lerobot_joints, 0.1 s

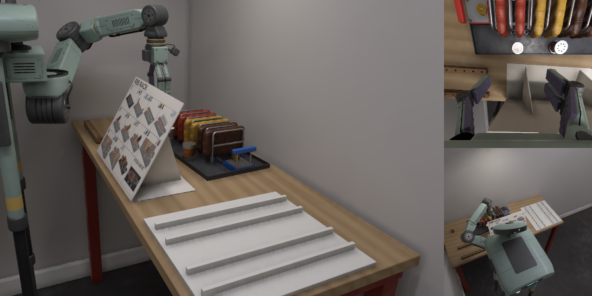R joints -73 117 60 114 53 101 -59, 586 27 216, 2 -2 -100, 11 -99 2, 95. Torso joints 614. Base. Camera 173 -1331 505, 42 84 -34, 90 -43 5
{"j1.pos": -73.0, "j2.pos": 117.3, "j3.pos": 60.4, "j4.pos": 113.8, "j5.pos": 52.8, "j6.pos": 100.9, "j7.pos": -58.8, "grip.pos": 80, "t1.pos": 613.7, "forward.pos": 0.0, "left.pos": 0.0, "turn_left.pos": 0.0}

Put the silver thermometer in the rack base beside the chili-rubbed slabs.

{"done": true}
